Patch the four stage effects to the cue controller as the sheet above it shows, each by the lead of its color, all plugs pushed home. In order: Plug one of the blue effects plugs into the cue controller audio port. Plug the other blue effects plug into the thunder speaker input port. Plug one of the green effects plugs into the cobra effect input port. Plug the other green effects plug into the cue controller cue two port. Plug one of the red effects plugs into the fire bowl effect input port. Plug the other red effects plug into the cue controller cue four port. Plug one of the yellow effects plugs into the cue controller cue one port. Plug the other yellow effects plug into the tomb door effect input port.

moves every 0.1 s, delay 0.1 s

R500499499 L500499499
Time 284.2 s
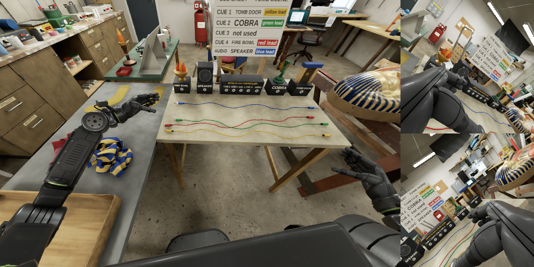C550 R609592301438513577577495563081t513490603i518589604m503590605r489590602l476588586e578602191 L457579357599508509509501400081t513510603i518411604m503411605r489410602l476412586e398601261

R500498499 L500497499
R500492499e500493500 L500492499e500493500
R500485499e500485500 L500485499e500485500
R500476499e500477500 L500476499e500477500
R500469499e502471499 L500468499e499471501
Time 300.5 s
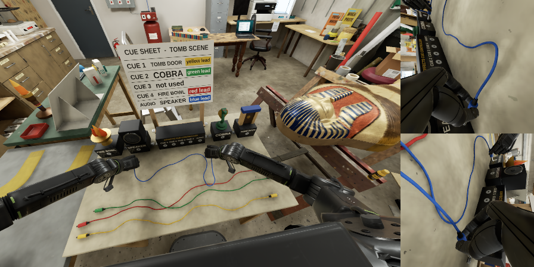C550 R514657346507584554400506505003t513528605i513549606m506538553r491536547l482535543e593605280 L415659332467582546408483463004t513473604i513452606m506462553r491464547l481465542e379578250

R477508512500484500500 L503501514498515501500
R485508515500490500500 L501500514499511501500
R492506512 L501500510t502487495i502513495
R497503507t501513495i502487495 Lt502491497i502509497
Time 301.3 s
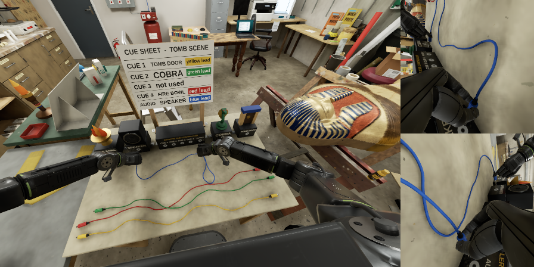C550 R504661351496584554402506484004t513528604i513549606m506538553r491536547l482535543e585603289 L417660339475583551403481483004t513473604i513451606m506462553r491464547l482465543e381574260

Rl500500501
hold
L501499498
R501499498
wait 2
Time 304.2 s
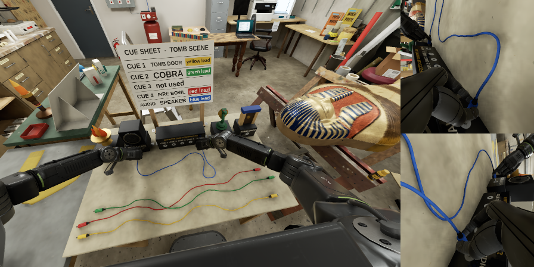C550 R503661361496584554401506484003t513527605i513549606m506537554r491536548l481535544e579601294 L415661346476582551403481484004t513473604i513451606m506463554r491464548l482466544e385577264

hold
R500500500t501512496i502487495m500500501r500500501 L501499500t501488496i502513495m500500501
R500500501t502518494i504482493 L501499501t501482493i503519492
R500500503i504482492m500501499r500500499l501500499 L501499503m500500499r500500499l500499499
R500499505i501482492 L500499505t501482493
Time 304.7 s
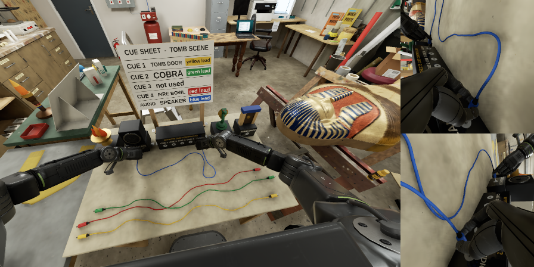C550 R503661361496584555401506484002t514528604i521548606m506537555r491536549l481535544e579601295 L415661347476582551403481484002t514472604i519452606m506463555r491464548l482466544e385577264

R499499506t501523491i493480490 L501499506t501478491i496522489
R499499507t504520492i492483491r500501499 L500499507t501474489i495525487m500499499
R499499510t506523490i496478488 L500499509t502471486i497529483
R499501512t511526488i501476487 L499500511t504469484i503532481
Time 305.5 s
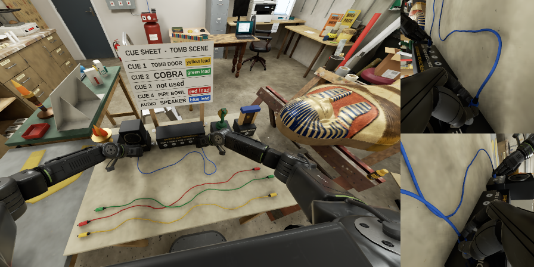C550 R502661366496584554402506483000t509529604i515545604m506538553r491536547l482535543e575601299 L415661351476583551403481485002t514472604i514453606m506462553r492464547l481465543e387579269

R501502514501498500500t514537478i506471481m500500499 L496502514
R501502515 L496502515501502500500t502466481i508536476
R501502516 L496503516
R500502518t508535480i506470479 L496503518
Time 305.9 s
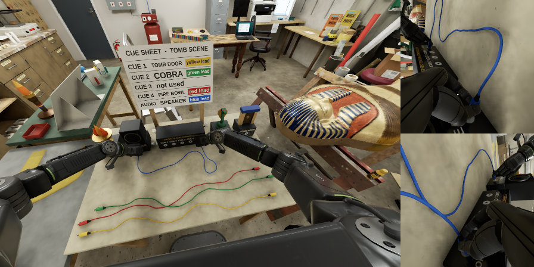C550 R501661369495584554402506481000t509529604i515545604m506538552r491536547l482535543e573601301 L414661354478583551403481487002t518471604i514452606m506462553r492463547l481465543e388581271

R500503518500500500500
hold
R501503517
hold
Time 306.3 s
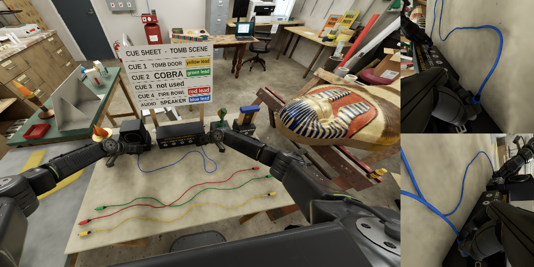C550 R501661370494584553402506480000t509528604i515544604m506538552r491536547l482535543e572601302 L414661356478583552402482488001t519471604i513453606m506462553r492463547l481465543e389582273

hold
L499502504
L501499499t499474488i506529484
L501499498t499491497i502511496
Rt508532483i504474484 L501500499499500500500t501500500i500499500
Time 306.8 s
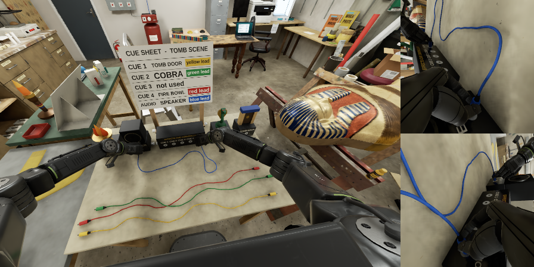C550 R501661369494585553402506480000t509528604i516544603m506538552r491536547l482535543e572601302 L414660355478582552403481488002t518471604i513453606m506462553r492463547l481465543e389582272

Rt507528488i503479489m500500501 Lt501501500i500499500
Rt506523491i502484492m500499502r500499501l500500501 Lt502501500i500499500
Rt505517494i501489495r500499502 Lt501502499i500498499
Rt504512497i500494498m500499503l500499502 Lt499506500i499493499m500500501r500501501l500500501
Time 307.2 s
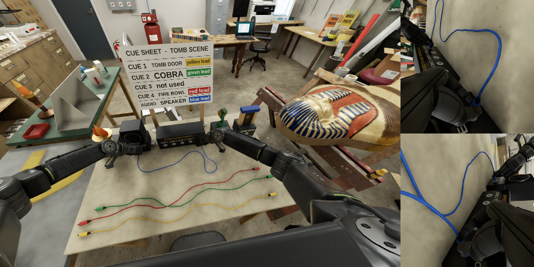C550 R501661369494585553402506480001t509527604i515544604m506537554r491536548l482535543e573601301 L414660354478583552403481488005t519473604i513450606m506462553r492463547l481465543e388581270

Rt504509498i499496499m500500503r500499503l501499502 L500502504t496508500i499490499m500499503r500500503l500500502
Lt495505501i499493500m500501504r500501504l500501503
Rt499508498i500488496m500500503r500499502l500500502 Lm500502507r500502506l501502505
Rt500511497 Lt497500500m500501504
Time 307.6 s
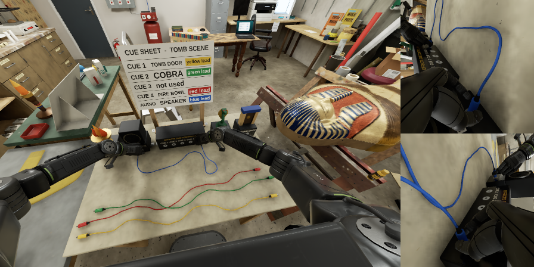C550 R501662370494584554402506480003t514528604i514549605m506537557r492534551l483534545e572600299 L414660352478583551402481488015t515480604i512442605m506462556r492464550l481466545e388580267

Rt500512496i502487495 L501499498m500499503r500500502l500500502
Rt500512496i502485495l500500501 L501499499501500500500t499500500m500500502r500500502l500500501
Rt500513496i502484494m500500499 L501497499503500501500m499500502l500500501
Rt500514495i502483493 L501493498506500501500l501501502
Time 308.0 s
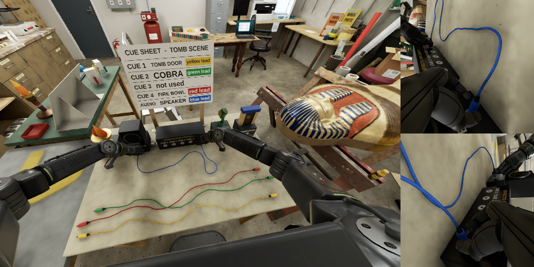C550 R501662370494584554402506481002t514529604i514550606m506537559r492534551l482534546e572600299 L414660352478583552403481488015t513480604i512441605m506463560r492465554l481466548e388580267

Rt501515495i503482493 L501489497510500502500m500500502l501500501
Rt501517494i504481492r500501499l500500499 L501486496513500502500
Rt501518493i504480491m500500499 L501485495515500503500e488489487
Rt501519493i504479491 L502486493514500502500e489488489
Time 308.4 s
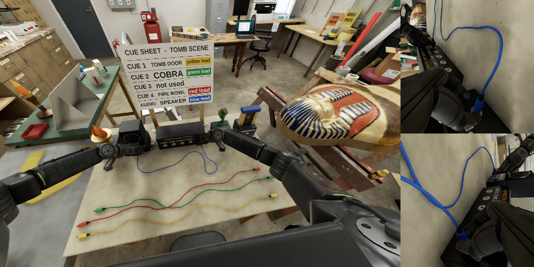C550 R501662370494584554402506480002t513529604i513549605m506537558r492534551l482534546e572600299 L414657352476576560403481486015t513480604i512441605m506463562r492466555l482467550e385579264

Rt501520492i504478490r500500499 L502488492513500502500e490490489
Rt502521491i505477489 L503491492510501501500
Rt502523491i504476489m500500499 L503494494507501501500
Rt502523490i504475488l500501500
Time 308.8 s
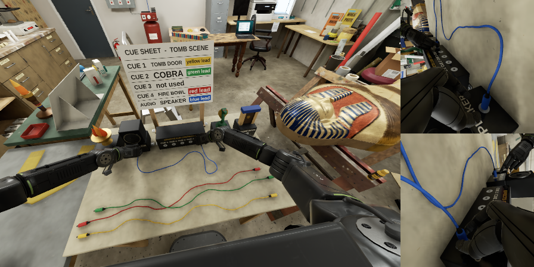C550 R501662370494584554402506480002t513529604i514549605m506537557r492535550l482534545e572600299 L414653350475568569403481483015t513480604i512441605m506463562r492466555l482467550e382575261

Rt502524489i505474487r500501499
Rt502526488i505473486m500500499l500501499
hold
Rt502527487i505471484r500500499
Rt503528486m500500499
Rt503529486i506470483
Rt503530485i506469482 L501500500
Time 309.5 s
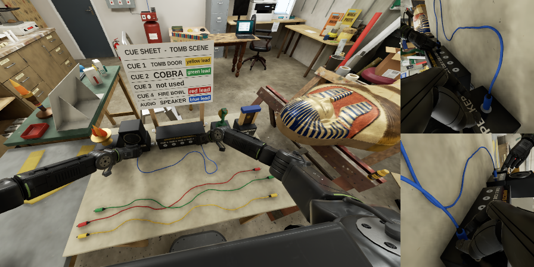C550 R501662370495584554402506480001t514529604i514549606m506537555r492535549l483535544e572600299 L415652349475566571403481483015t513480604i512441605m506463562r492466555l482467550e381575260

Rt503531484i506468481m500501499r500501499
Rt504532483i507467480l500500499
Rt504533482i507466479
Ri507466478m500500499
Rt504534481i508465477r499500499
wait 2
L501507504
L501514507
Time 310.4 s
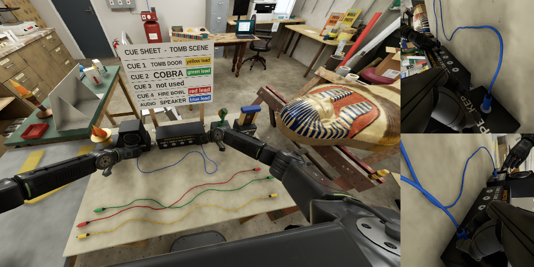C550 R502662370495584554402506480001t513529604i513549605m506538553r491536548l482535543e572600299 L415652349475566571403481483015t513480604i512441605m506463562r492466555l482467550e381575260

L501519507
L501520504t499498500i500503500
L501519502t499495500i500505500
L500517500
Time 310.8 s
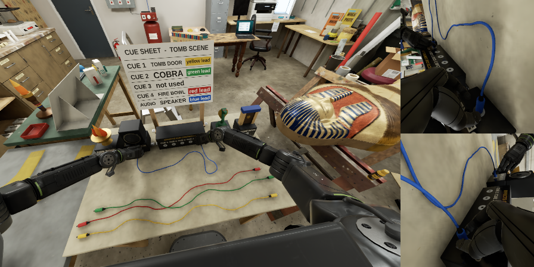C550 R501662370495584554402506480001t513529604i513549605m506538553r491536548l482535543e572600299 L415657351475566571403481483015t513480604i512442605m506463562r492466555l482467550e384580260

Lt500496500i501505500
L501506499t500496500i500505500
Lt500498500i500505500
L501501500t501501500i501505500
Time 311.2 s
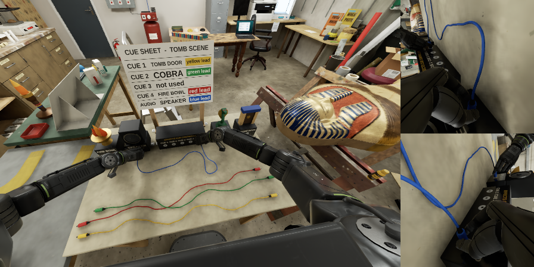C550 R502662370495584554402506480001t513529604i513549605m506538553r491536548l482535543e572600299 L415662351475566571403481483006t512475605i513449606m506463563r492466555l482467550e385585260

Lt501501500i501506500
Lt501499500i501504500
L501499500t501484495i502513494m500500499r500500499l500500499
Lt503471488i505524486m500500497r500500497l500500498
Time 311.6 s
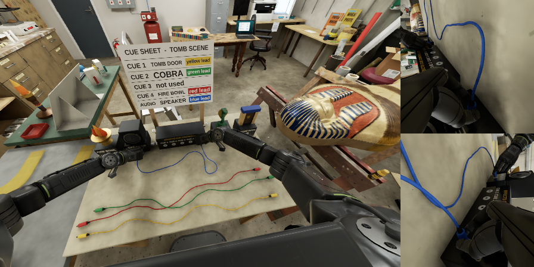C550 R501662370495584554402506480001t513530604i513549605m506538553r491536548l482535543e572600299 L415662351475566571403481483006t512476605i514452606m506463563r492466555l482467550e386585260

Lt504466483i506529481
L501498499m500500497l500500498
L501498499t504467483i506529482m500500497r500500498l501500498
Lt505465481i507532479r500500498
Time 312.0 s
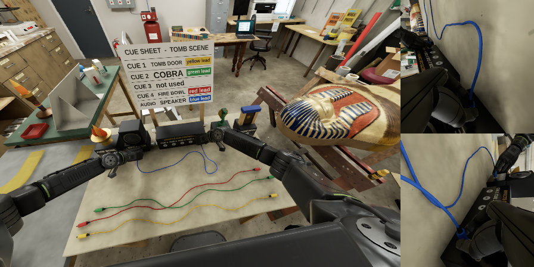C550 R502662370495584554402506480001t513529604i513549605m506538553r491536548l482535543e572600299 L415662351475566571403481483002t512472604i514454605m506463559r492466552l482467547e386585259

Lm500500497r500500498l500500498
Lr500500498l500500498
Lm500500497r500500498
L501498500
L501498501m500500498r500499498l500499499
L500498503500501500500
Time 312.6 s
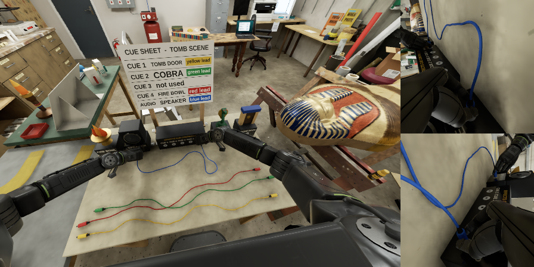C550 R502662370495584554402506480001t513529604i513549605m506538553r491536547l482535543e572600299 L414662351475566571403481483001t512472604i514453605m506463554r492466549l482467544e386585259

L499498505500502500500
L498498507m500499499r499499499l500499499
L498498508500502500500
L498498510
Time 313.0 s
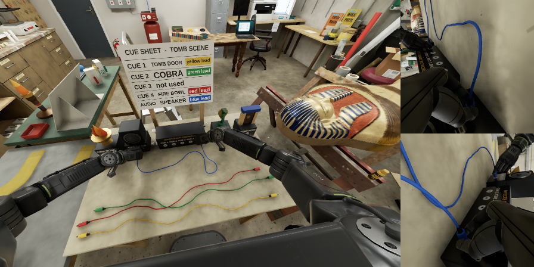C550 R502662370495584554402506481001t513530604i513549605m506538553r491536547l482535543e572600300 L414662352476566571403481485001t513472604i514453605m506462553r492465548l482465543e386587259

L498498511
hold
hold
hold
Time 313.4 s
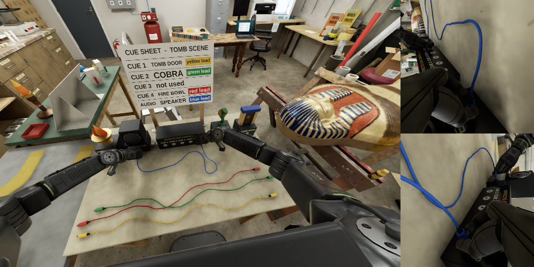C550 R501662371495584554402506481001t513530604i513549605m506538553r491536547l482535543e571600300 L414662354477567571403481486001t514471603i514453605m506462553r491464547l482465543e387588260

hold
R501500501 L500499503
R501499499t503526487i506471484 L501500499500500500500t502474488i504526485
Rt501510497i502489496 L502500499t500490497i501510496
R501499498t500499500i500501500 Lt500501500i500499500
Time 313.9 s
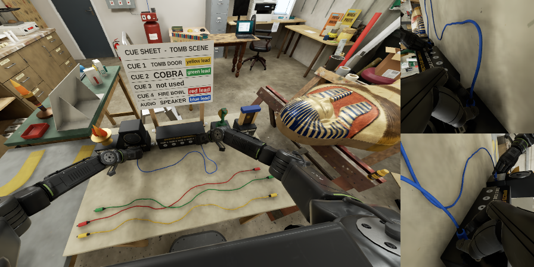C550 R501662370495584554402506481002t513529604i513549606m506538553r491536547l482535543e572600300 L414662353477567571403481486002t514472604i514453605m506462553r491464547l482465543e387588260

Rt500499500i500501500 L501499499t500501500
Rt500499500i499502500 Lt500501500i500498500
Rt500498500 L501499499t500501500i500498500
Rt500495500i499505500m500500501r500499501l500500501 Lt500504500i500493500m500500501r500500501l500501501
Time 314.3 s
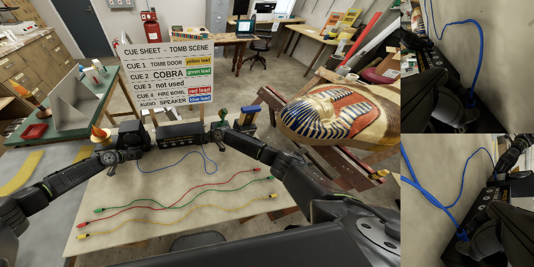C550 R502661369495584554402506481005t513527604i513552606m506538553r491536547l482535543e573600298 L414662352477567571403481486006t514475604i514451605m506462553r491464547l482465543e387587258

Rt500493500i500508499m500499504r500499504l500498503 Lt499507500i499491500m500499503r500501504l500500502
Ri500506499r500499503l500498505 Lt499506500i499493500m500502506r500501503l500501503
Rt500497500m499499506 Lt499502500m500502506r500501506l501502503
Rm499500505r500498503l500499504 Li499499500m500501506l501502503
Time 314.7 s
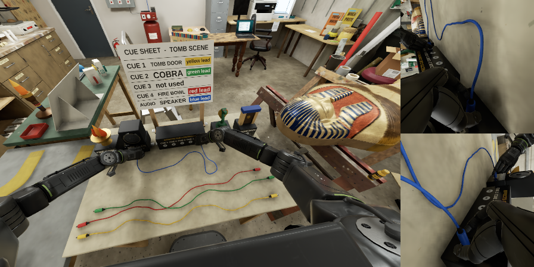C550 R502661369495584554402506481015t513521604i513558605m506537557r491535551l482533546e573600298 L414662352477567571403481486016t513481604i513442605m506463557r491465550l481466545e386587258

Rm499500504l501500505 L501499498l501501503
R501498498i500499500m500500502l501500505 L501498497r500500502
R502491493m500500502r500500502l501501504 L502491493500499500500
R503484488500502500500m500500501l500501503 L502484489500497500500l500500501
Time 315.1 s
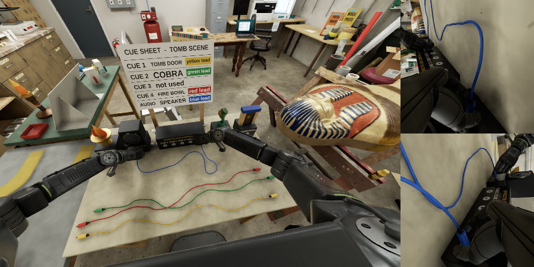C550 R502661369495584554402506481015t513520604i513559605m505536561r491533554l482532552e573600298 L414662352477567571403481486015t513480604i513442605m506463562r491466555l482467549e386587258

R506479484500505500500r500501501l500500501 L501481486499493499500l500500501
R508478482500509501500l500500498 L504481483499491497500
R512479481500512501500 L505482482499488496500
R520481478500516502500 L504482478500484494500
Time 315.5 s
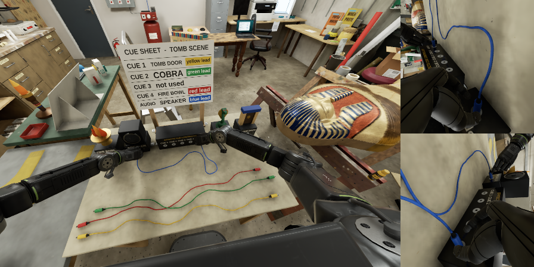C550 R503656364498584554401506487015t513520604i513558605m505536562r491534555l482533552e579599297 L414657348473567569404482480015t513480604i513442605m506463562r491466555l482467550e382580258

R530484475500520502500l500500499 L498481473500479494500
R539490474500523502500 L492482469501475495500
R545496474500524502500 L489486467501473495500
R548501476500525502500 L486491466501473495500
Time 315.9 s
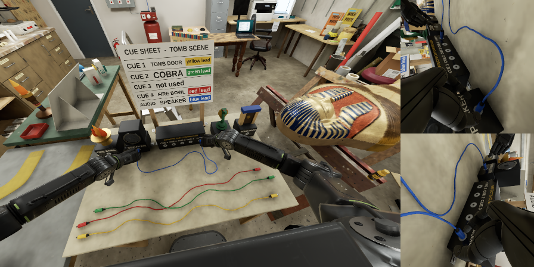C550 R512651357508584554400504507015t513520604i513558605m505536562r491534555l482533551e588600290 L414652340464570561409488461015t513480604i513442605m506463562r491466555l482467550e380585245

R549503477500525502500 L485495466500473494500
R549504478500525501500 L484498465500473494500
R549504477500525501500 L485499464500473494500
R550505477500525501500 L485500464500473494500
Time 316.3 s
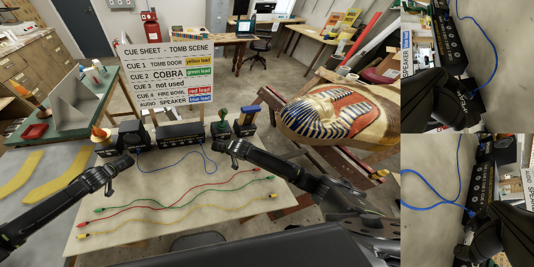C550 R527652350520585550406502533015t513520604i513558605m505536562r491534555l482533551e598603278 L409650329453573549423493437015t513480604i513442605m506463562r491466555l482467550e380590232

R550505477500525501500 L486500464500474494500
R550505477499525501500 L486501464500474494500
R550505478499526501500 L486501464500474494500
R550505478499526501500 L485501464499473494500e503499476
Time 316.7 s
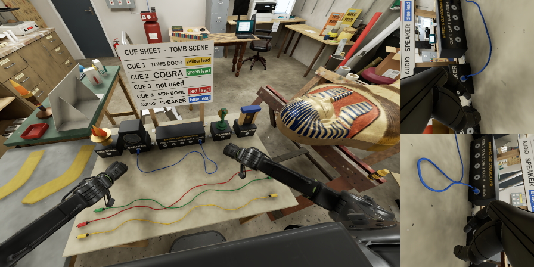C550 R543653343530585543418501557015t513520604i513558605m505536562r491534555l482533551e604603266 L404651318447577535443498418015t513480604i513442605m506463562r491466555l482467550e381591222

R550505478500526501500 L485501464499473494500
R550505477500525501500e516489471 L485501464499474494500
R550505478500525501500 L485502463499474494500
R550505478499525501500 L485502463499474494500
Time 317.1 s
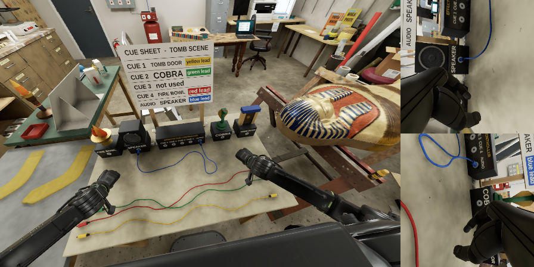C550 R558655336539586533436500577015t513520604i513558605m505536562r491534555l482533551e610601256 L399651307445581520468501405015t513480604i513442605m506463562r491466555l482467550e382591215

R550506478499525501500 L485503463499474494500
R550507478499525501500 L485505464499474494500
R549509478499525501500 L485506465499474494500
R544510480500523501500 L487508468498476494500
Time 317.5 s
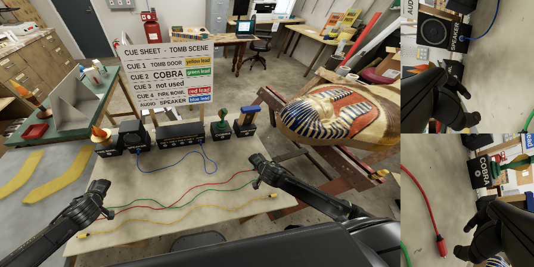C550 R574657329544587521458499591015t513520604i513558605m505536562r491534555l482533551e614597248 L395652296447585505495502400015t513480604i513442605m506463562r491466555l482467550e383590208

R538511482500520501500 L488509471498479495500
R531512486499515500500 L490510476499484496500
R524513489499510500500 L492510480499488498500
R516509493 L495508486499493499500
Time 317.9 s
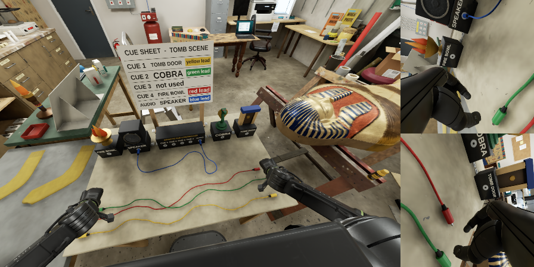C550 R585660324546588512477499597015t513520604i513558605m505536562r491534555l482533551e615595242 L391655287452588493516501401015t513480604i513442605m506463562r491466555l482467550e385591203

hold
hold
hold
hold
R500500499
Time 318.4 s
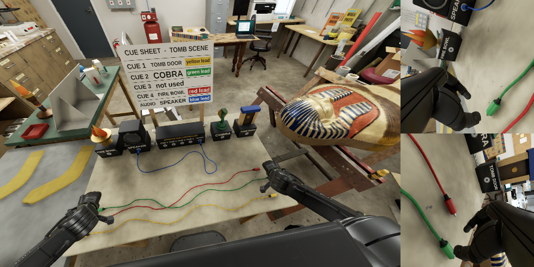C550 R588662323547588510481500598015t513520604i513558605m505536562r491534555l482533551e616594241 L390656284453588490520500402015t513480604i513442605m506463562r491466555l482467550e386591201

hold
hold
hold
R499500500 L499500500
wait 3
R500500499 L500499499
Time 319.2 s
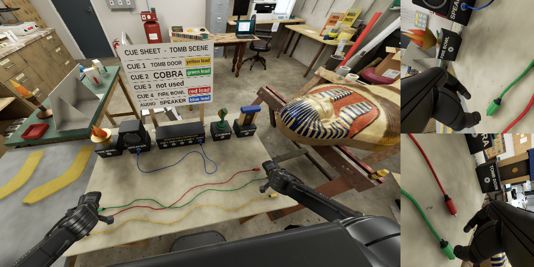C550 R588662323547588510481500598015t513520604i513558605m505536562r491534555l482533551e615595241 L390657285453588490520500402015t513480604i513442605m506463562r491466555l482467550e386591201

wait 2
R501501495 L501506498
R502503491 L502513498500501500500
R503507488 L502520497
R503511488e500500494 L503523497501502499500
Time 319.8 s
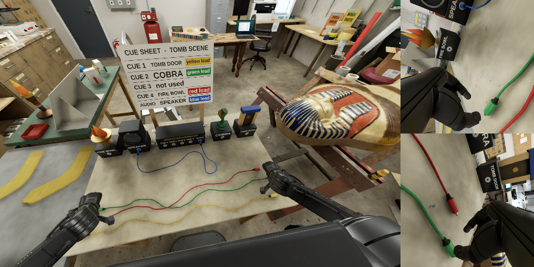C550 R588663321547588510480500598015t513520604i513558605m505536562r491534555l482533551e616594240 L390659284453588490520500402015t513480604i513442605m506463562r491466555l482467550e387592201

R502513491e498503496 L502524497
R501514494t500502500i500499500 L501521498t500498500i500503500
R501512497t500505500i500496500 L501517499t500496500i500505500
R501509499 L500513499500500500500i500505500
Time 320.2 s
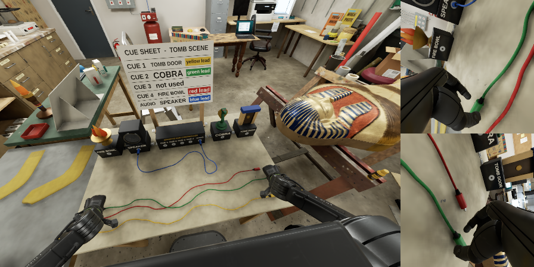C550 R589666319547588510480500598014t513520604i513558605m505536562r491534555l482533551e615595239 L390665284453588491519500402014t513480604i513442605m506463562r491466555l482467550e390595200

R500506499t500504500 L500508500t499497500i500505500
Rt500504500i500496500 Lt500497500i501505500
Lt500497500i501505500
Rt501504500i500496500 L501502499t500497501i501506500
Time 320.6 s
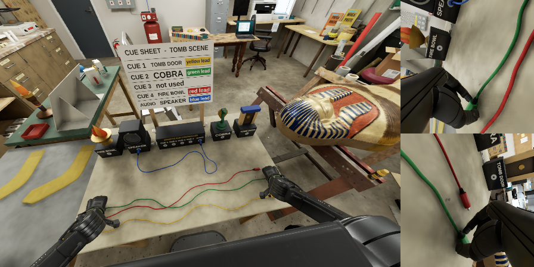C550 R589668319547588510481500598008t512525605i513555605m505536562r491534555l482533551e614596238 L390668284453588492519501402007t513475604i513448606m506463562r491466555l482467550e391597201

Rt501505500i501495500 Lt500497500i501507499
R501502500t501505500i501494500 Lt500496500i501508499
Rt501505500i501494500 Lt500498500i501506499
R501502499499501500500t501501499i501495499 Lt501493498i502511497r500500499
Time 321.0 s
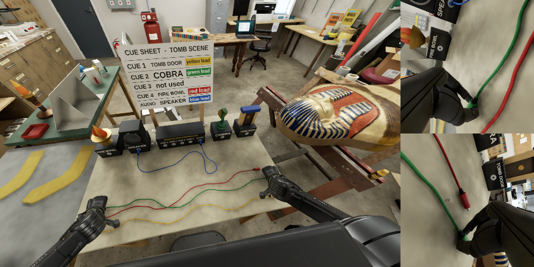C550 R589668319547588510480499598004t512529605i513553606m505536562r491534555l482533551e614596238 L391668284453588492519501402004t513473605i513449607m506463562r491466555l482467550e391598200

Rt501507498i501492497l501500499 Lt501487496i503516494m500500497r500500497l500500498
Rt502512496i503486495m500500498r500500498l501500498 Lt502484494i504519492l501500498
Rt502516494i503483493m500500497 Lt501486495
Ri503483494r500500498l501500498 Lt502485495i502519493m500500497r500500498l501499498
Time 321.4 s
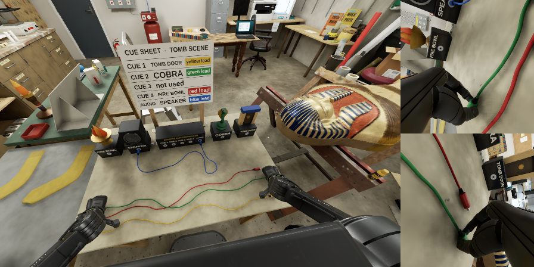C550 R589668319547588510481499598001t512530604i513552606m505537561r491534554l482533549e614596238 L390667284453588492519501402002t512472604i517452606m506463559r491466553l482467548e391598200

Rt501514495m500500497r500500498l501500498 Lt503484495r500500498
Rr500500498 Li495514494m500500497r500500498l500500498
Rm500500497r500500498l500500498
Lt507484495m500500498r500500498l500500498
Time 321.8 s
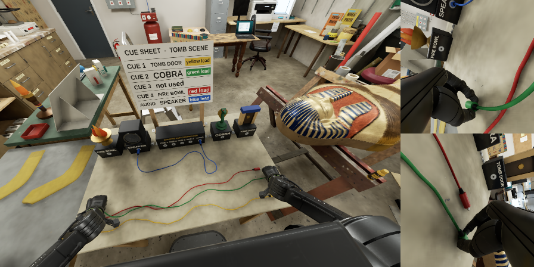C550 R589668319547588510481499598001t512531604i513552606m505537558r492534552l483533547e614596238 L390667285453588492519501402000t507472604i522457605m506463557r491466551l482467546e391597201

R500499500499499499500m500500497r500500498l500500498 L499502499
R499494500499498499500 L499495500499502500500m500500498r500499498l500499498e493493503
R496489502499495499500 L503488503499505500500
R492484504499491499500t501512496i502486495m500500498r500501498l500501498 L511480507499510500500t508486496i498512495m500499498r500499498
